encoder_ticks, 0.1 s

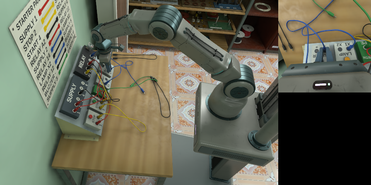R joints 0 54 -20 75 15 60 -30, 646 -134 887, -12 -3 -99, -15 99 -1, 10. Torso joints 534. Base. Camera 366 653 1692, 9 -63 -77, -98 -20 6
2052,2660,1821,2898,2217,2736,1708,10,534,0,0,2048

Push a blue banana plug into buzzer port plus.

2054,2673,1824,2885,2220,2733,1710,0,534,0,0,2048
